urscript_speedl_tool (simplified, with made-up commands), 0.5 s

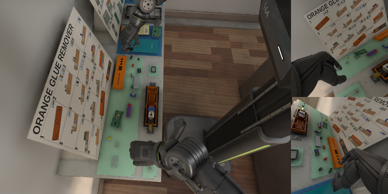R -49 636 551, 2 100 -4, -74 -1 -67, 15, tips 14 19 90, 14 56 91, 5 37 62, -8 34 55, -18 33 50. L 2 577 118, 1 98 22, 100 0 -4, 9, tips 12 -24 105, 13 -55 105, 6 -36 62, -8 -34 55, -18 -32 50. Base. Camera 687, 2 89 45, 100 -2 0

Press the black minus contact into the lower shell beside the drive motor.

right: speedl(in_tool([-0.017, 0.009, 0.019, 0.00, -0.05, -0.15]), a=5)
right: rq_move(227)
right: set_thumb([-0.001, 0.005, 0.000])
right: set_index([0.000, -0.007, -0.001])
right: set_middle([0.000, 0.001, -0.002])
right: set_ring([0.000, 0.002, -0.002])
right: set_little([0.000, 0.000, 0.000])
left: speedl(in_tool([-0.037, -0.009, -0.025, 0.00, -0.01, 0.03]), a=5)
left: rq_move(225)
left: set_thumb([0.000, 0.000, 0.000])
left: set_index([0.000, 0.000, 0.000])
left: set_middle([0.000, 0.000, 0.000])
left: set_ring([0.000, 0.000, 0.000])
left: set_little([0.000, 0.000, 0.000])
set_base([0.000, 0.000, 0.000])
